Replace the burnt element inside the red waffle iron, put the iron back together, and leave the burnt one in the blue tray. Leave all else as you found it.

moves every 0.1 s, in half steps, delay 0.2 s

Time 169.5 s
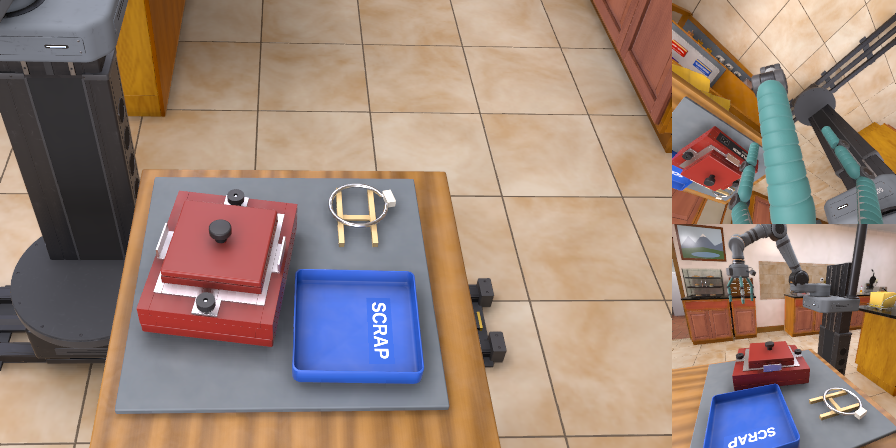C547 R363699438501600500400501495128e358605493

hold
B500503500
B500513500
B500525500
B500538500
B500547500
B500555500
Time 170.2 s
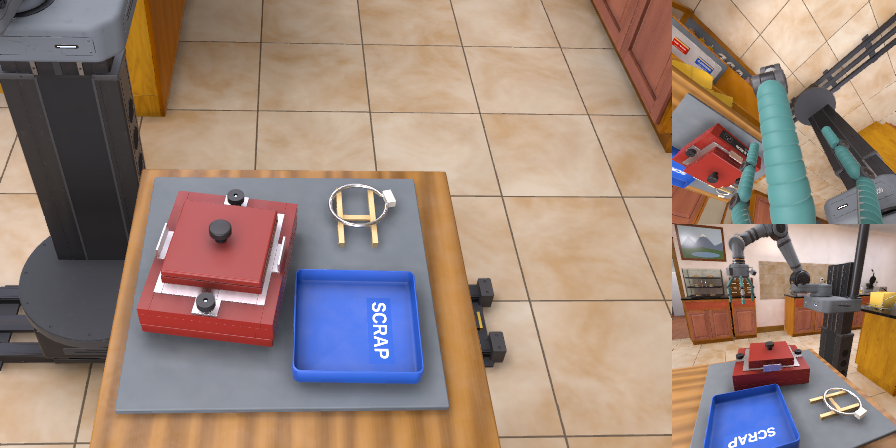C547 R373699439501600500400501495128e368605493

B500561500
B500564500
B500563500
B500561500
B500555500
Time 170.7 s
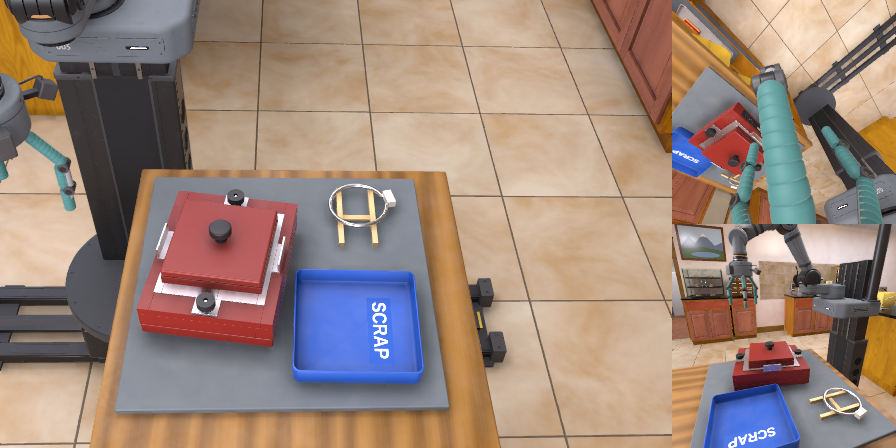C547 R406699440501600500400501495128e401605495

B500548500
B500538501
B500527500
B500515500
hold
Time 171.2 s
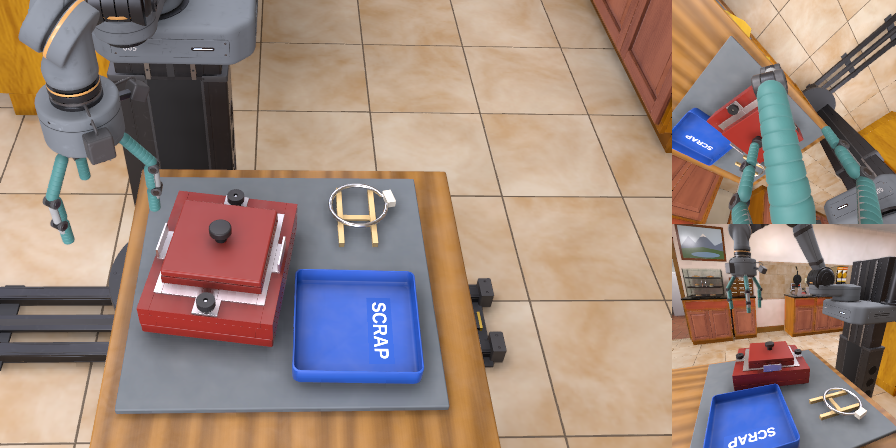C547 R431699441500600500400500495128e425605496

hold
hold
hold
hold
hold
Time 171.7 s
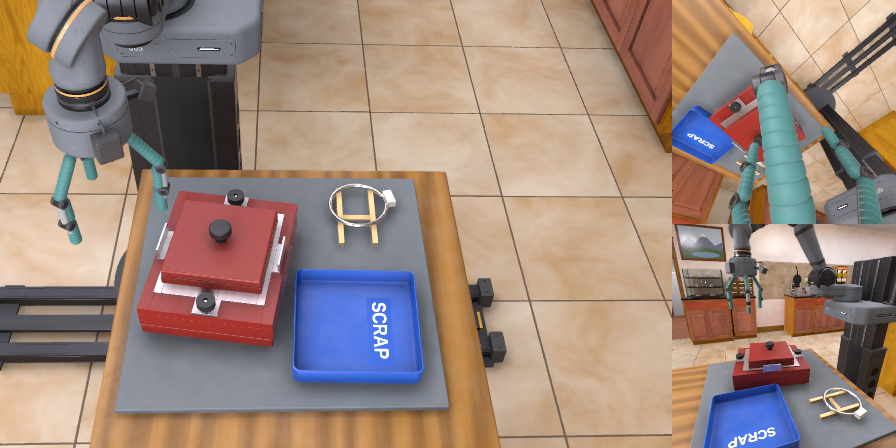C547 R431699441501600500400501495128e426605496

hold
hold
hold
R502488499
R505474503500498500500
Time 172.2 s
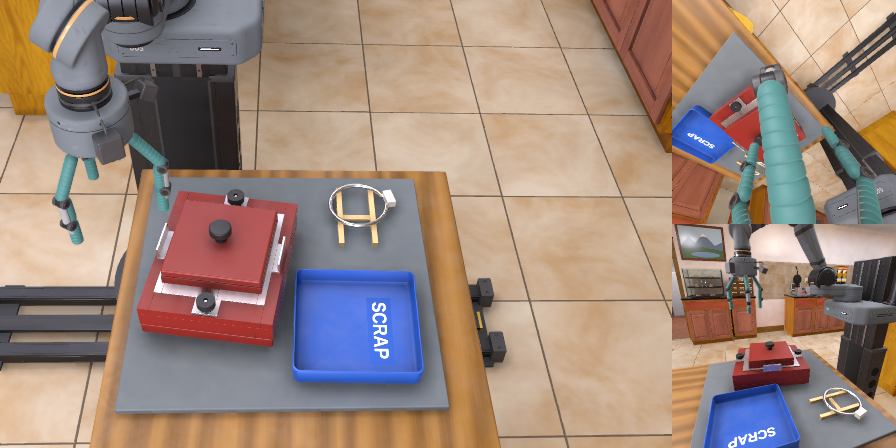C547 R431699441501600500400501495128e426605496

R522466510500486500500
R539468520500476500460
R556484528500468500460
R563504532500464500460
R565514531500464500460
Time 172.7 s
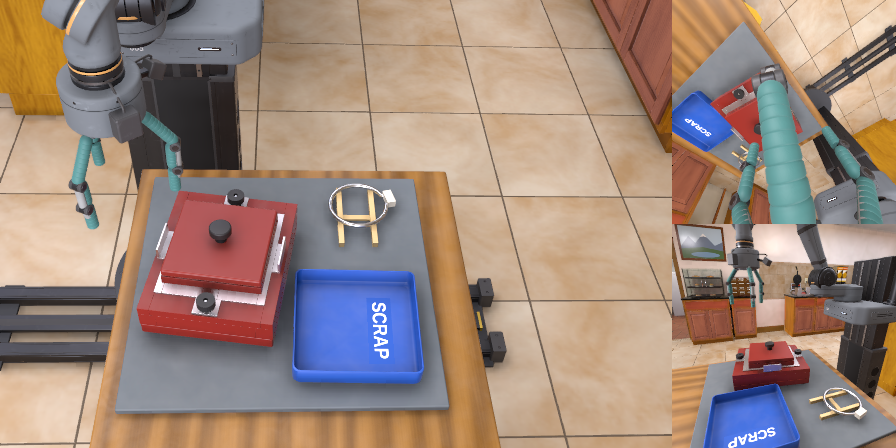C547 R439692445501600500402501479124e429602501

R565516531500464500460
R563520532502462499460
R563526532502462499460
R563546530500464500464
R556566528500470500500
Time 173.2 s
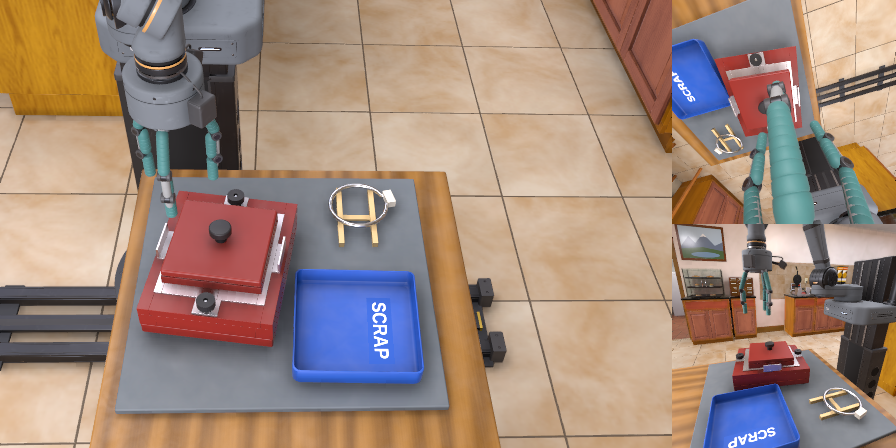C547 R457697454501600500416501446081e437601504

R539576520500478500500
R522574510499488498500
R508558506
R501538502499498498500
R498522501
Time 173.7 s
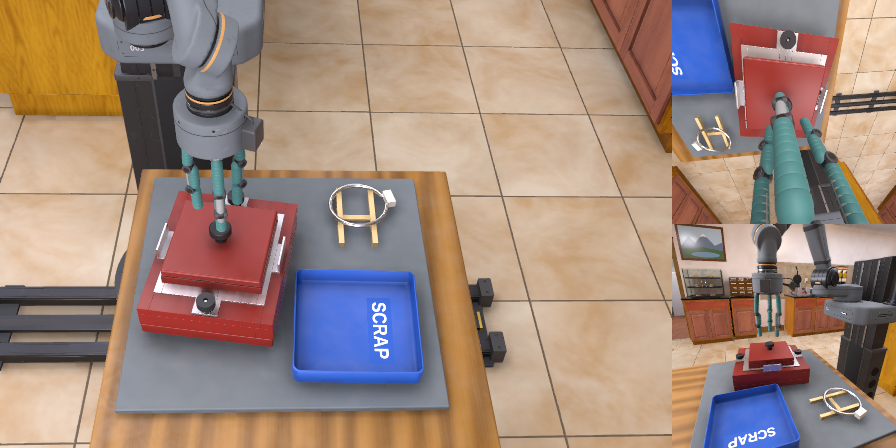C547 R466716458500600500427500432054e445605499

R500514500
hold
hold
hold
hold
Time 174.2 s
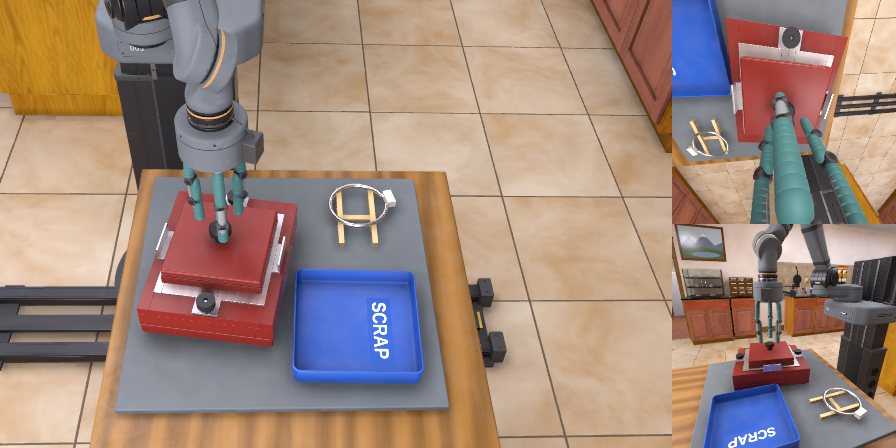C547 R466719458501600500427500432054e446606498

hold
R498510501
R496520501
R498524501
R500524500
R500518500
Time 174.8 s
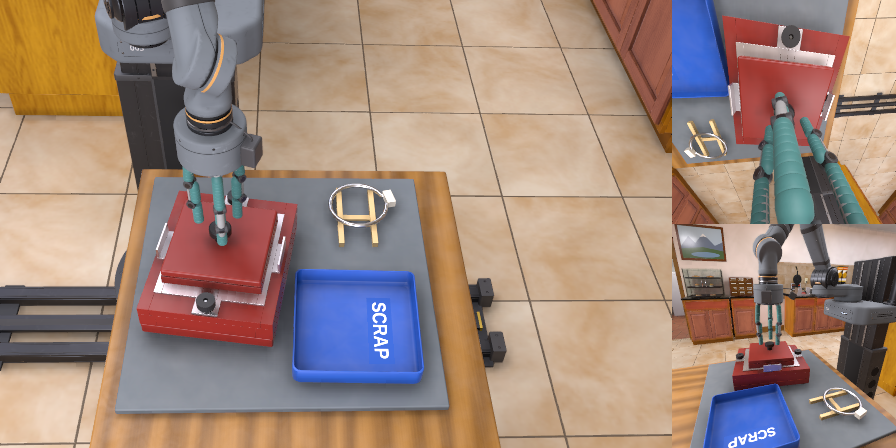C547 R465722458501600500427500432054e446607496

R500512500500500500470
R500506500
R500504500
hold
hold
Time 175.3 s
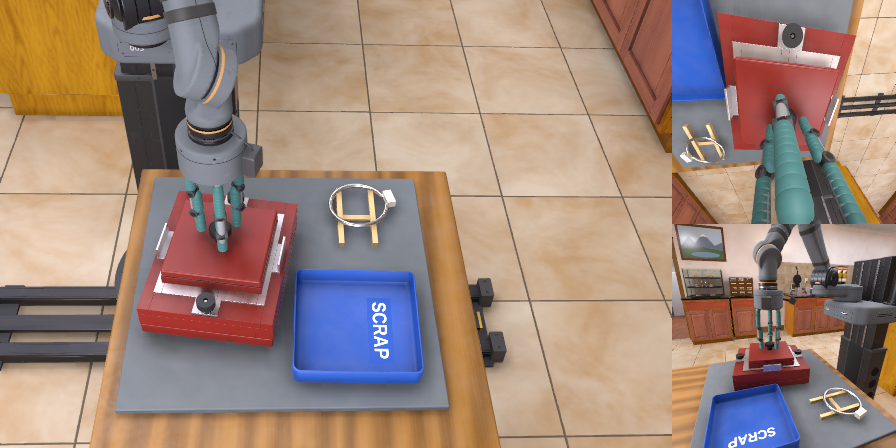C547 R465726458501600500427500432041e447609494

hold
hold
hold
R501486502
R501470502
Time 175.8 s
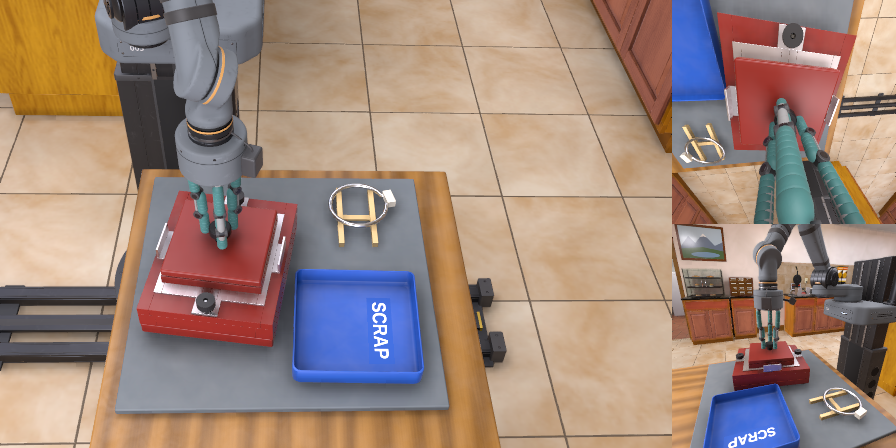C547 R465726458501600500427500432034e447609494

R502442508
R505418517
R514412540
R522422562
R530444583
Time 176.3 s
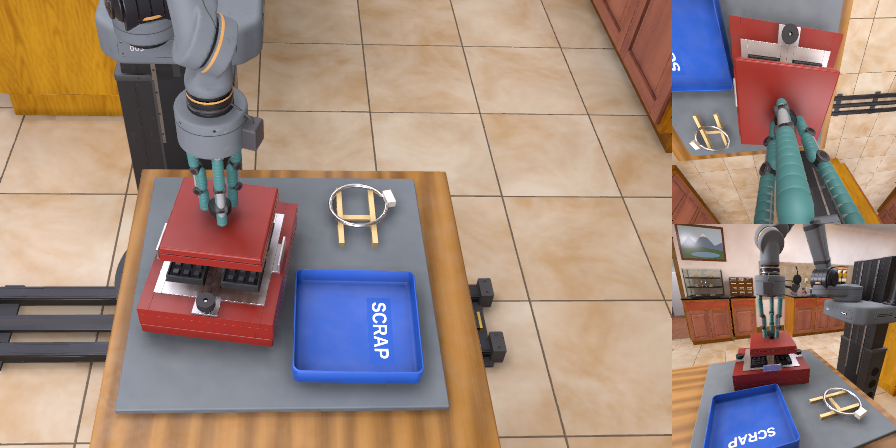C547 R467710463501600500427501432034e444602505

R534464596
R535478600
R536484602
R536488604
R534496603
